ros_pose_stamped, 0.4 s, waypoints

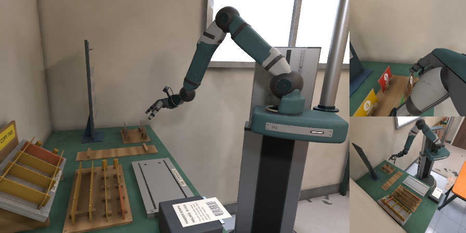R -24 -606 127, 41 -63 -66, -83 -56 2, 67, tips 15 -9 124, 15 103 125, 6 43 74. Base. Camera 1008 -102 412, -91 -32 -25, -34 94 2
pose: {position: {x: -0.0241, y: -0.6062, z: 0.1270}, orientation: {x: 0.808, y: -0.421, z: 0.360, w: 0.202}}
gripper: {position: 0.0669}
thumb: {thumb_x: 0.0152, thumb_y: -0.0089, thumb_z: 0.1241}
index: {index_x: 0.0150, index_y: 0.1027, index_z: 0.1247}
middle: {middle_x: 0.0063, middle_y: 0.0435, middle_z: 0.0741}
base: {forward: 0.0000, left: 0.0000, turn_left: 0.000}

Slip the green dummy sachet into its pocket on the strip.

pose: {position: {x: -0.0180, y: -0.5935, z: 0.0970}, orientation: {x: 0.812, y: -0.420, z: 0.356, w: 0.194}}
gripper: {position: 0.0673}
thumb: {thumb_x: 0.0152, thumb_y: -0.0089, thumb_z: 0.1242}
index: {index_x: 0.0149, index_y: 0.1027, index_z: 0.1250}
middle: {middle_x: 0.0063, middle_y: 0.0435, middle_z: 0.0742}
base: {forward: -0.0001, left: 0.0000, turn_left: 0.000}
